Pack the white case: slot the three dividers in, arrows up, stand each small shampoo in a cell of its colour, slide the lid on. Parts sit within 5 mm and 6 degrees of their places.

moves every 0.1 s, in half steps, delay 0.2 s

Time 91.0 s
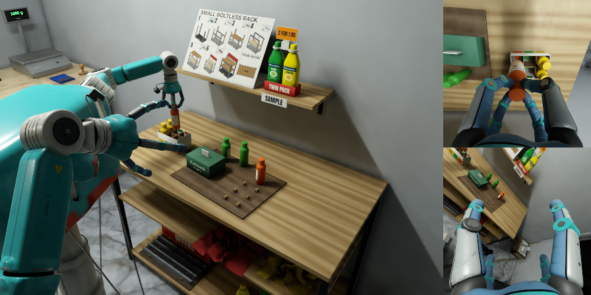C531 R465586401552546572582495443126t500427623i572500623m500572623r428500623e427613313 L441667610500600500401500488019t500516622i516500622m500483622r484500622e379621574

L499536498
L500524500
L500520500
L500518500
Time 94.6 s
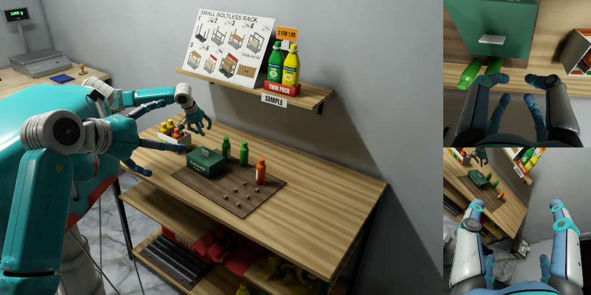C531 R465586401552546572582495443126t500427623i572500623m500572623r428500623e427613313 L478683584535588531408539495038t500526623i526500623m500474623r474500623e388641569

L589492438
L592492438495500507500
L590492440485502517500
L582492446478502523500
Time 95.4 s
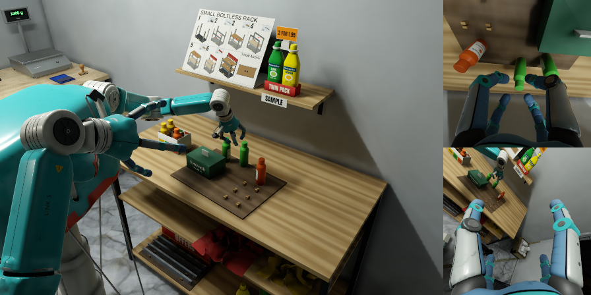C531 R465586401552546572582495443126t500427623i572500623m500572623r428500623e427613313 L512681561524594522404527491038t500526623i526500623m500474623r474500623e427645563

L562496460475502526500
L572500452480500519500
L575504449487500513500
L561510458
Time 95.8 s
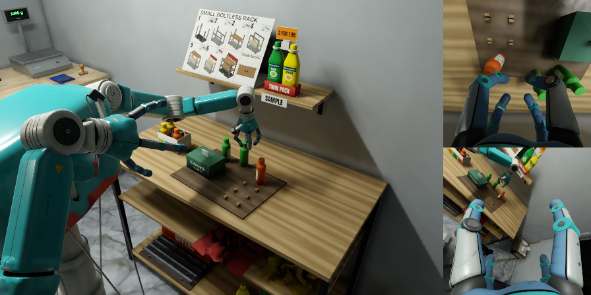C531 R465586401552546572582495443126t500427623i572500623m500572623r428500623e427613313 L528682550503600502401503489038t500526623i526500623m500474623r474500623e455639549

L540514473
L517508489
hold
hold
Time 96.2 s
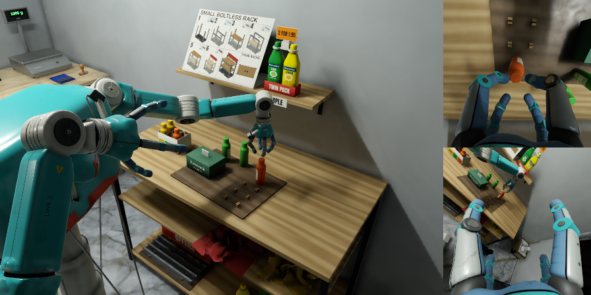C531 R465586401552546572582495443126t500427623i572500623m500572623r428500623e427613313 L537684543500600500401500489038t500526623i526500623m500474623r474500623e465635539

hold
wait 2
L497498503
hold
hold
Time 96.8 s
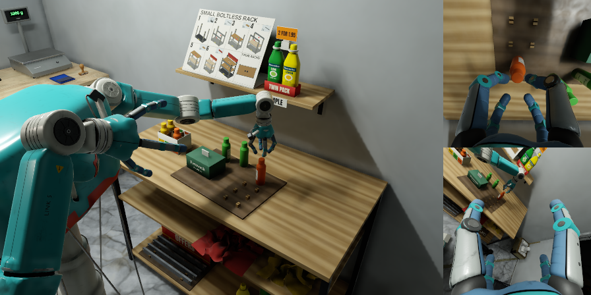C531 R465586401552546572582495443126t500427623i572500623m500572623r428500623e427613313 L537684543500600500401500489038t500526623i526500623m500474623r474500623e465635539

L497510500
L497526500
L497538500
L497540500
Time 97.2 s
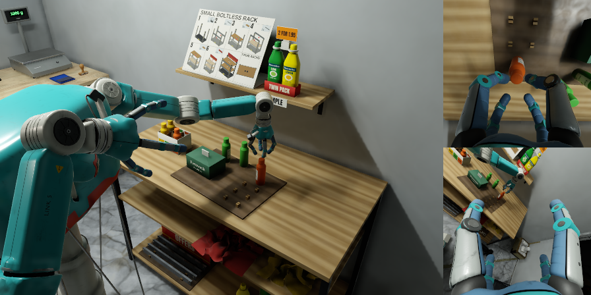C531 R465586401552546572582495443126t500427623i572500623m500572623r428500623e427613313 L537686543500600500401500489038t500526623i526500623m500474623r474500623e465636539

L499534498
L498524501
L498512501
hold
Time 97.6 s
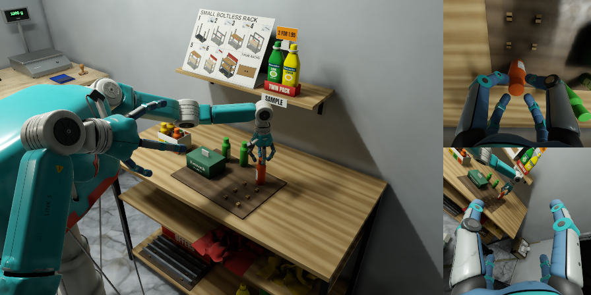C531 R465586401552546572582495443126t500427623i572500623m500572623r428500623e427613313 L537695543500600500401500489038t500526623i526500623m500474623r474500623e465638537

L499498498
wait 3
Lt500495500i493500501m500505500r505500500
Li490500501
Lt500494500i493500500m500505500r505500500
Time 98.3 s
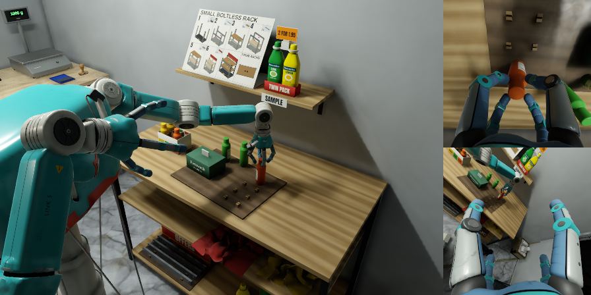C531 R465586401552546572582495443126t500427623i572500623m500572623r428500623e427613313 L537696543500600500401500489038t500526623i526500623m500474623r474500623e465639536

Lt500494500i494500500m500506500r505500500
Lt500495500m500505500r505500500
Lt500496499i493500498m500506498r505500498
Lt500490495i483500492m500515493r515500493
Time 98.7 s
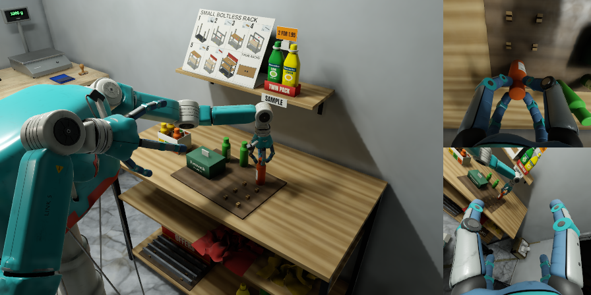C531 R465586401552546572582495443126t500427623i572500623m500572623r428500623e427613313 L537696543500600500401500489027t500520623i519500624m500479623r479500623e465639537

Lt500488493i479500489m500518490r518500490
L498484501t500489494i482500490m500516492r516500492
L496462501t500490495
L489438506496500495500t500489494i481500489m500517491r518500491
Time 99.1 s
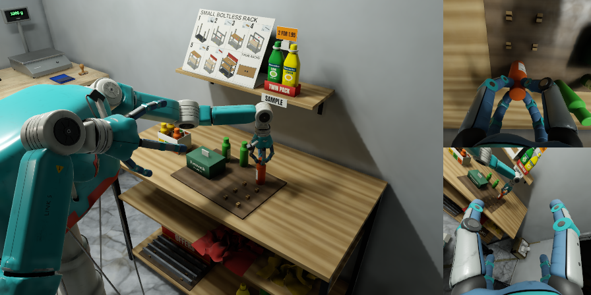C531 R465586401552546572582495443126t500427623i572500623m500572623r428500623e427613313 L537696543500600500401500489020t500517623i516500623m500483623r482500623e465639537

L478418518494500489500t500488493i480500488m500519489r520500489
L461412532493500485500t500487493i478500487m500520489r521500489
L446418544493500482500m500520488r521500488
L435432553495500481500t500485492i477500485m500522487r523500487
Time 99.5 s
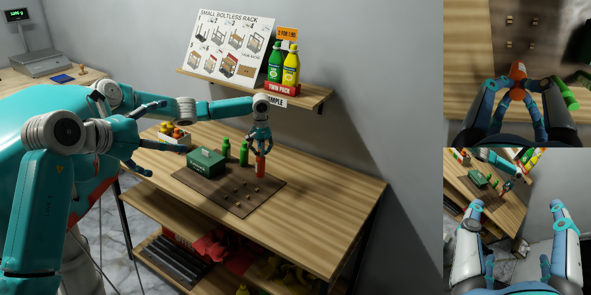C531 R465586401552546572582496443126t500427623i572500623m500572623r428500623e427613313 L534682545506600498401505489020t500516622i515500623m500483622r482500622e458638546

L430444557497500484500i476500485
L425454561500500490500
L422462563503500495500r524500486e420484554
L422470563506500498500e420470554
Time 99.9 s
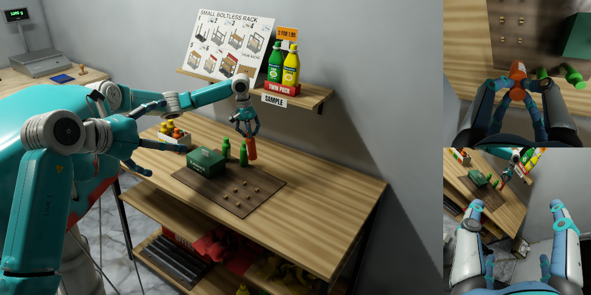C531 R465586401552546572582495443126t500427623i572500623m500572623r428500623e427613313 L521669557518598495402517488020t500516622i515500623m500483622r482500622e440638561

L424476565
L422480566503500500500
L421484567506500501500e422480530
L421486567506500501500e417472528
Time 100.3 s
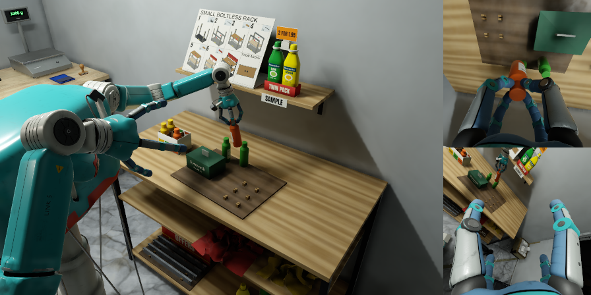C531 R465586401552546572582495443126t500427623i572500623m500572623r428500623e427613313 L504663571520598497403520488020t500516622i515500623m500483622r482500622e423634570

L419488566506500501500
L421490567
L421494567504498502500
L422494569504498502500
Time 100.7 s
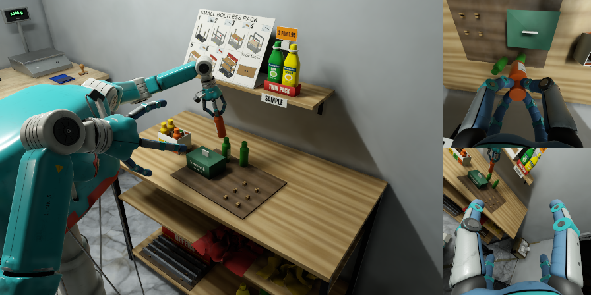C531 R465586401552546572582495443126t500427623i572500623m500572623r428500623e427613313 L489660584520598501403520489020t500516622i515500623m500483622r482500622e410630574

L421494567504500505500
L421496567501500514500e458468508
L423498567497500525500e474440516
L428500566496500527500
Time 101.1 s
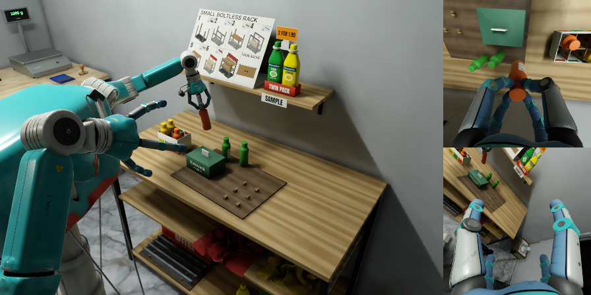C531 R465586401552546572582495443126t500427623i572500623m500572623r428500623e427613313 L469659601517598503402517489020t500516622i515500623m500483622r482500622e395627575

L426504565497500518500
L436510555498500510500
L452516539
L473512524
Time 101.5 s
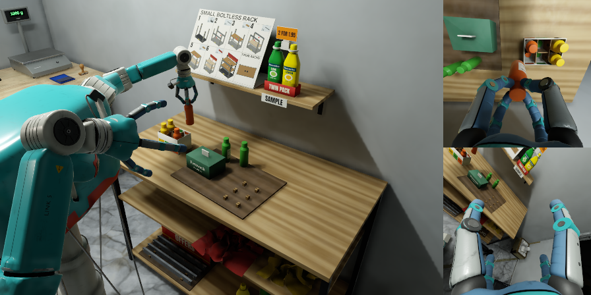C531 R465586401552546572582495443126t500427623i572500623m500572623r428500623e427613313 L453660615502600500401502489020t500516622i515500623m500483622r482500622e392620577

L489504512
hold
hold
L499498498
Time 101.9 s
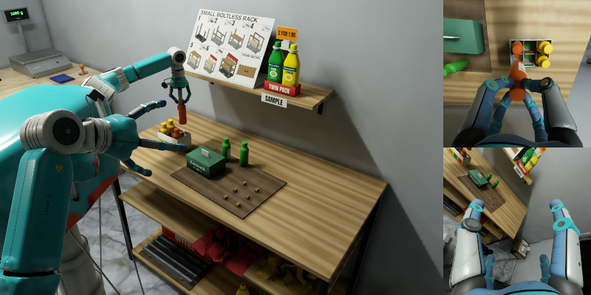C531 R465586401552546572582495443126t500427623i572500623m500572623r428500623e427613313 L448663619500600500401500489020t500516622i515500623m500483622r482500622e390620577

L500508497m499522487
L499526496498498501500m499522487
L499542496m499522487
L499552498i476501485m499522487r524501486
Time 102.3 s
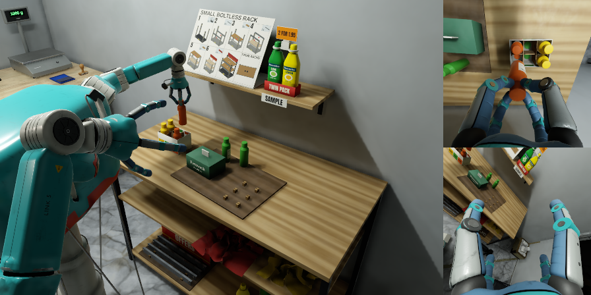C531 R465586401552546572582495443126t500427623i572500623m500572623r428500623e427613313 L448664619500600500401500489020t500516622i515500623m500483622r482500622e390621577

L500548500i476501485m499522487r524501486
L500534500i476501485m498522487r524501486
L500522500i476501485m498522487r524501486
L500518500i476501485m498522488r524501486
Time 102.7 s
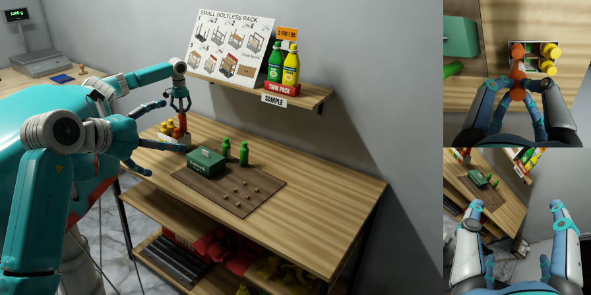C531 R465586401552546572582495443126t500427623i572500623m500572623r428500623e427613313 L448676619500600500401500488020t500516622i515500623m500483622r482500622e391626575

L500516500i476501485m498522488r524501486
L499518498i476501485m498522488r524501486
L499528498i476501485m498522487r524501486
L498544501i476501485m498522487r524501486
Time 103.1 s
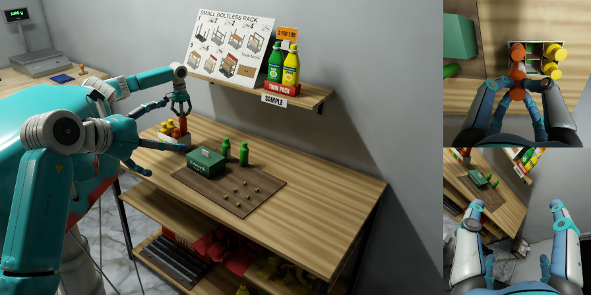C531 R465586401552546572582495443126t500427623i572500623m500572623r428500623e427613313 L448680619500600500401500488020t500516622i515500623m500483622r482500622e391629575

L498554501i476501485m498522487r524501486
L500556500i476501485m498521488r523501486
L500546500i476501485m498521488r523501486
L500530500i476501485m498521488r523501486
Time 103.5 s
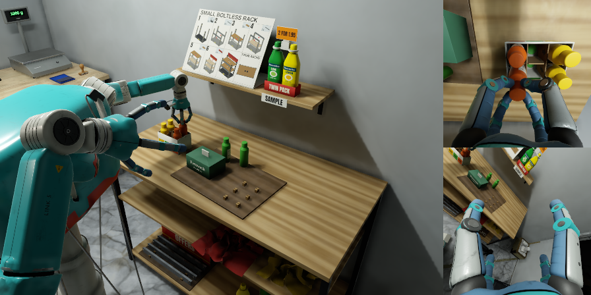C531 R465586401552546572582495443126t500427623i572500623m500572623r428500623e427613313 L448692619500600500401500488020t500516622i515500623m500483622r482500622e392634573

L500514500i476501485m498522487r523501486
Li476501485m498522487r524501486
Li476501484m498522487r524501486
Li476501484m498522487r524501486
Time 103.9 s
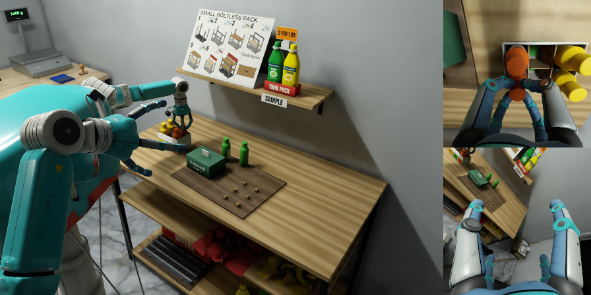C531 R465586401552546572582495443126t500427623i572500623m500572623r428500623e427613313 L448697619500600500401500488020t500516622i515500623m500483622r482500622e393636572

Li476501484m498522487r524501486
Lt500492496i487501493m499512494r513501494
Lt500501500i500500501m500501500r501500500
Lt500502500i501500500m500499500r499500500
L498496501t500503500i502500500m500497500r497500500
L498484501t500503499i503500499m500497499r497500499
L500464500t500506500i509500499m500493500r493500500
L506450495i508500500
L520446486502498499500t500505501r496500501
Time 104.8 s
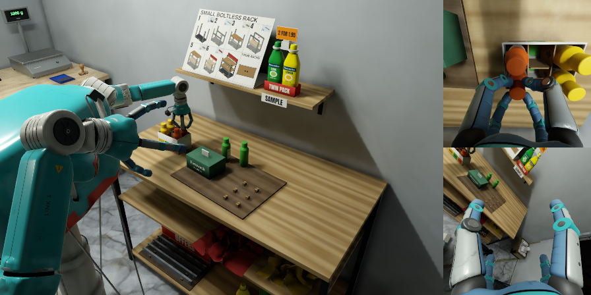C531 R465586401552546572582495443126t500427623i572500623m500572623r428500623e427613313 L448694619500600500401500488027t500520622i519500623m500480622r479500622e393634573

L538456474505498496500
L555470463511500491500
L557484462520500486500
L548492467526500481500
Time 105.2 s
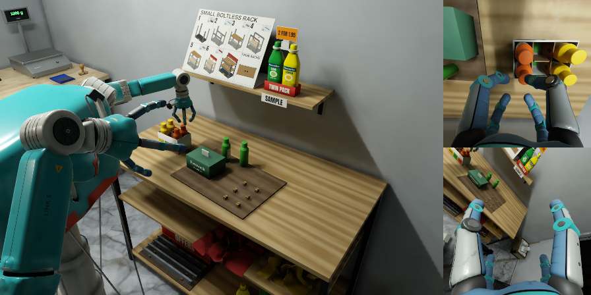C531 R465586401552546572582495443126t500427623i572500623m500572623r428500623e427613313 L454685615502600503401502488038t500526623i526500623m500474623r474500623e393632574

L542492469531500478500
L542492469531500478500
L554492462523500481500
L575490452516500487500
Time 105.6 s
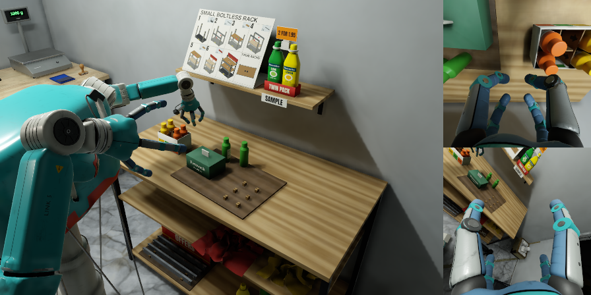C531 R465586401552546572582495443126t500427623i572500623m500572623r428500623e427613313 L464683609514597520402516490038t500526623i526500623m500474623r474500623e390635572

L585490449502500499500
L579492454483500511500
L567494461474500519500
L554494469471500521500
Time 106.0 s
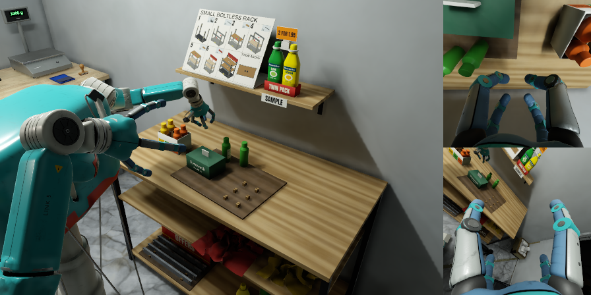C531 R465586401552546572582495443126t500427623i572500623m500572623r428500623e427613313 L479681599522592531404526492038t500526623i526500623m500474623r474500623e397639571

L550496472469500522500
L550500472470500520500
L547506475477502513500
L541516477488502507500
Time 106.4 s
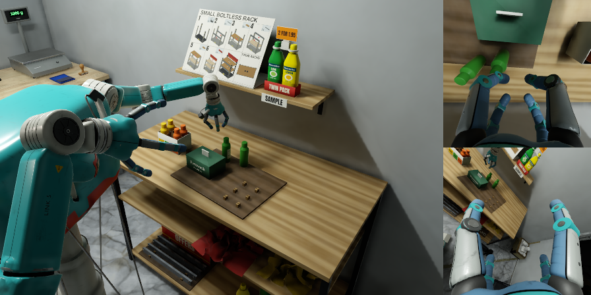C531 R465586401552546572582495443126t500427623i572500623m500572623r428500623e427613313 L492681591507599511401508488038t500526623i526500623m500474623r474500623e418635571

L527516483
hold
hold
hold
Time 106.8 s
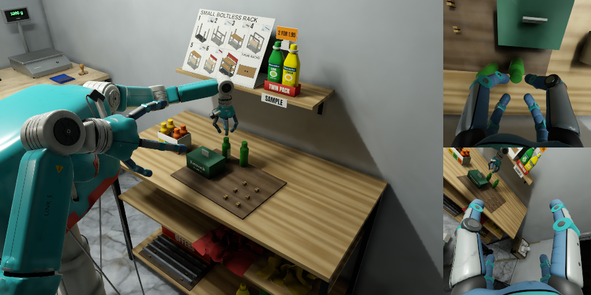C531 R465586401552546572582495443126t500427623i572500623m500572623r428500623e427613313 L501685586500600500401500488038t500526623i526500623m500474623r474500623e432635566

L497512500
L497528500
L497538500
L497538500
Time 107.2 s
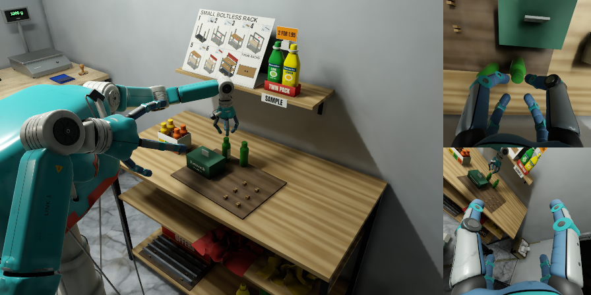C531 R465586401552546572582495443126t500427623i572500623m500572623r428500623e427613313 L501686586500600500401500488038t500526623i526500623m500474623r474500623e432636566

L497532500
L498524501
L500512500
hold
